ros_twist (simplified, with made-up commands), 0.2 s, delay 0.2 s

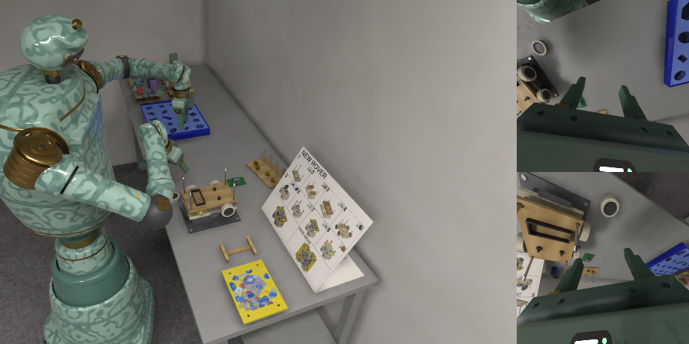R 349 117 189, 27 38 -88, -81 59 1, 74. L 372 373 226, 1 0 -100, 25 97 0, 61. Base. Camera 447 -1028 1008, 14 79 -59, 99 -13 6

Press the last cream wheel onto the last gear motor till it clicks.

right_twist: {linear: {x: -0.031, y: 0.033, z: -0.215}, angular: {x: 0.02, y: -0.04, z: 0.05}}
right_gripper: {position: 0.074}
left_twist: {linear: {x: 0.000, y: 0.000, z: 0.000}, angular: {x: 0.00, y: 0.00, z: 0.00}}
left_gripper: {position: 0.061}
cmd_vel: {linear: {x: 0.000, y: 0.000}, angular: {z: 0.00}}
